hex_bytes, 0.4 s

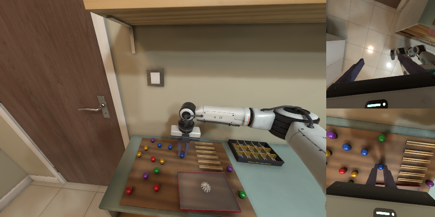R 101 489 378, 0 100 0, 99 0 -12, 21. L -445 333 -47, 0 100 0, 93 0 36, 128. Base. Head -21 30. Camera 529, 0 50 87, 100 0 0

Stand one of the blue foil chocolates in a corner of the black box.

80281371B800800800D87800800800800800800000800800800800800
